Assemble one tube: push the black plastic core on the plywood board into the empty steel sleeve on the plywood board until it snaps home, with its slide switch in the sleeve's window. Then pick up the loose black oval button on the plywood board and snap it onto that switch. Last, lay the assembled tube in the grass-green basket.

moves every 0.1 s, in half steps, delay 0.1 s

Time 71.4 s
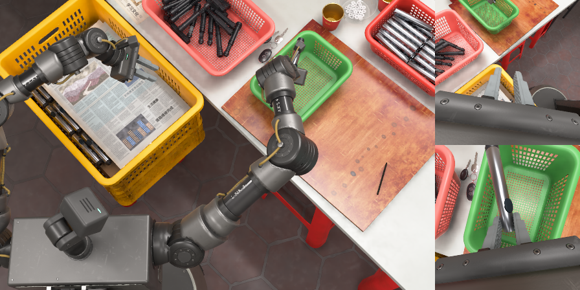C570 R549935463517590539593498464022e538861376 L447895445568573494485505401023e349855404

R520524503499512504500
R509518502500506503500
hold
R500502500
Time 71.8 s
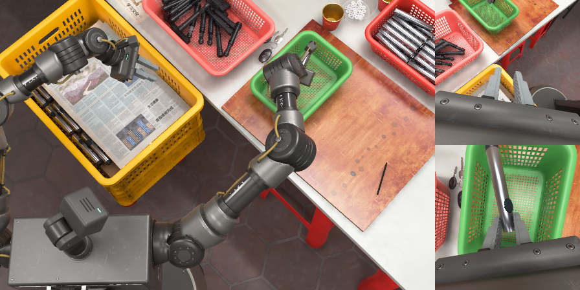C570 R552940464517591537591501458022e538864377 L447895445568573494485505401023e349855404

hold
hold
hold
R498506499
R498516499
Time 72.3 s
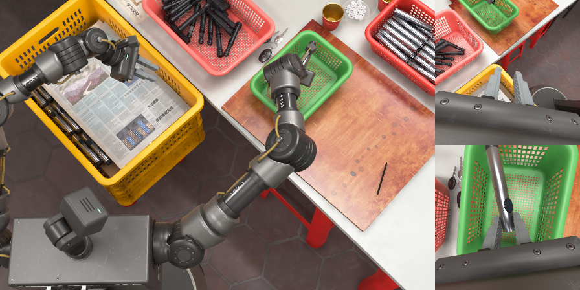C570 R552940464517591537591501458022e538864378 L447895445568573494485505401023e349855404

R500534500
R500550500
R499566502
R499572502500502500500
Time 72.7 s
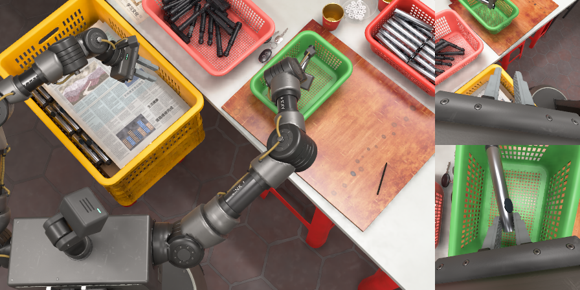C570 R552950464517591537591500458022e539868379 L447895445568573494485505401023e349855404

R502568501
R500556500
R500540500501500498500
R498526499
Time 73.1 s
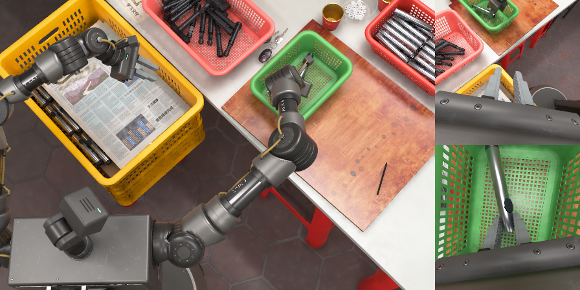C570 R553962465517591537590500457022e540874382 L447895445568573494485505401023e349855404

R497514500
hold
R500500500
hold
hold
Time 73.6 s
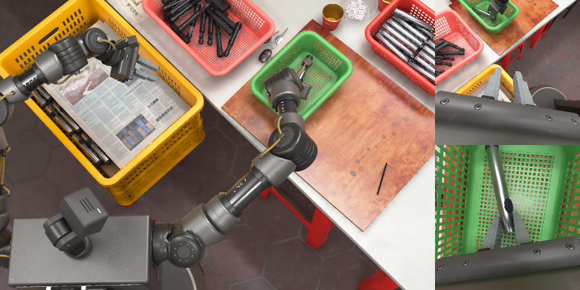C570 R552964465518591537590500457022e540875382 L447895445568573494485505401023e349855404

hold
R498500499500500500516
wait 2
R500500500
hold
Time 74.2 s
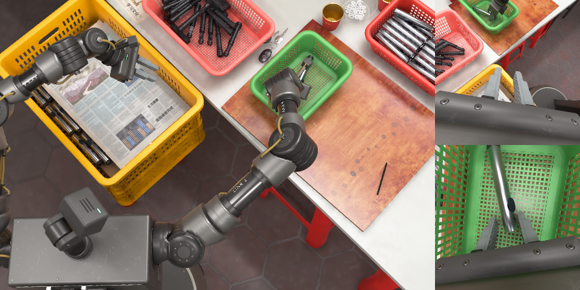C570 R552964465518591537590500457038e540875382 L447895445568573494485505401023e349855404

hold
R500496500
R500490500
R498476499
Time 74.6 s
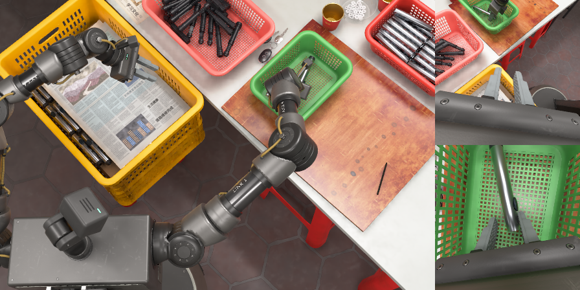C570 R552963465518591537590500457038e540875382 L447895445568573494485505401023e349855404

R498460499
R498442496
R498424496
R496406495e491458483
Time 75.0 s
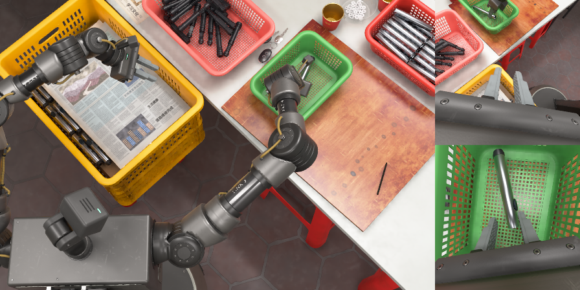C570 R552956465518591537590500457038e540871380 L447895445568573494485505401023e349855404

R498392496e487454485
R496394495
R498402496
R498422496
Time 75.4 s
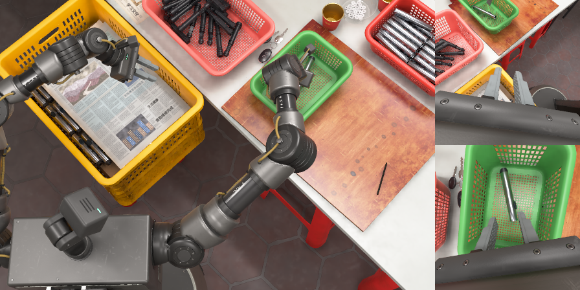C570 R552934463518591537590500457038e537860376 L447895445568573494485505401023e349855404

R498446499
R498470499
R500488500
hold
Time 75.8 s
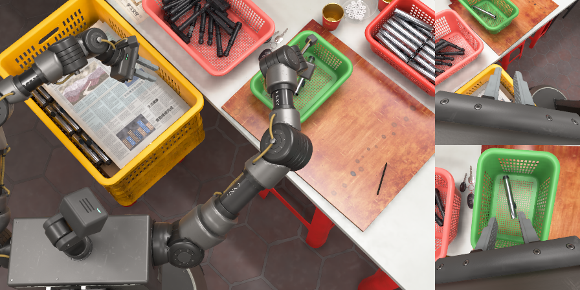C570 R551924463518591537590500457038e534856375 L447895445568573494485505401023e349855404

hold
hold
hold
hold
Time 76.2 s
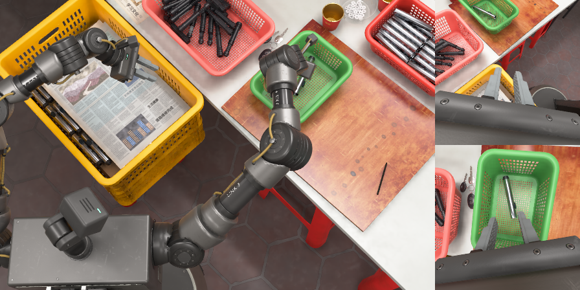C570 R552924463518591537590500457038e534856375 L447895445568573494485505401023e349855404

hold
hold
hold
hold
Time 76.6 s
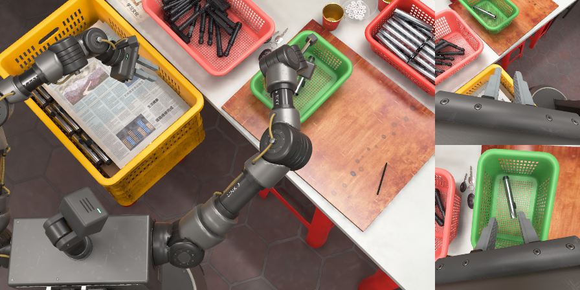C570 R551924463518591537590500457038e534856375 L447895445568573494485505401023e349855404

done
